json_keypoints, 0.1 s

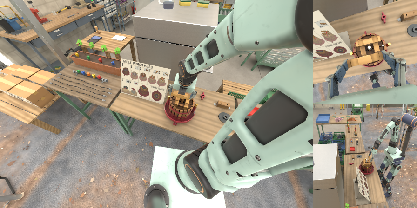R 420 52 1043, 34 -6 -94, -20 -98 -1, 113. Base. Camera -10 145 1540, 56 8 -82, 14 -99 0
{"arm": {"points": [379.4, 59.3, 1155.9, 433.3, 117.5, 1044.1, 407.0, -12.7, 1042.5]}, "base": [0.0, 0.0, 0.000]}

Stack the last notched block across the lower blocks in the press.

{"arm": {"points": [379.1, 39.9, 1120.9, 432.5, 92.5, 1008.7, 407.4, -28.1, 1007.9]}, "base": [-0.1, -0.1, 0.000]}
